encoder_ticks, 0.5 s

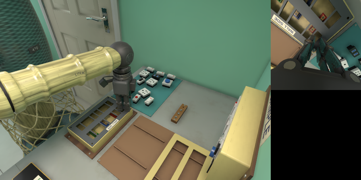R joints 95 36 79 109 -87 -82 -120, 684 -61 839, -2 -1 -100, -21 98 -1, 16. Torso joints 563. Camera 924 -485 1321, -31 70 -64, 93 37 -4
3134,2458,2943,3287,1054,1115,682,16,563

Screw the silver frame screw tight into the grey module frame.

3137,2459,2937,3284,1052,1113,390,0,562
